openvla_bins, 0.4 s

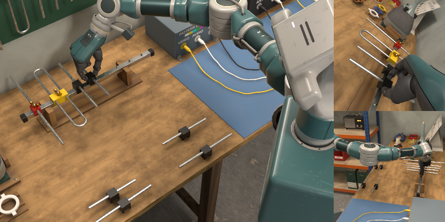R -226 -107 1400, -2 66 75, -79 45 -42, 8, tips 15 31 124, 15 63 125, 7 45 63, -10 43 56, -22 42 51. Base. Camera 1086, 0 -65 -76

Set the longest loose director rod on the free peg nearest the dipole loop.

128 130 131 128 128 128 0 128 126 129 128 129 128 128 128 128 128 128 128 128 128 128 128 128 128
